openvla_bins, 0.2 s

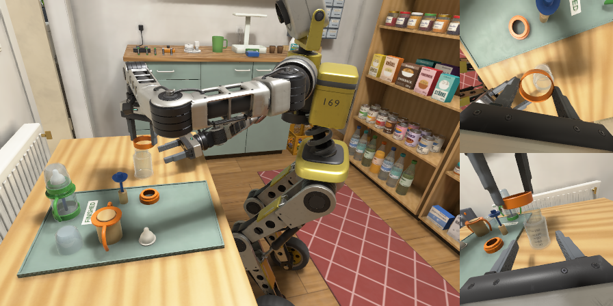R -229 4 977, -89 32 -32, -44 -46 77, 75. L -275 -46 891, -5 87 49, -95 -19 25, 66. Base. Camera 1279, 6 -87 -49

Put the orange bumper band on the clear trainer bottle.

128 128 128 128 128 128 174 116 128 138 129 124 126 115 128 128 128
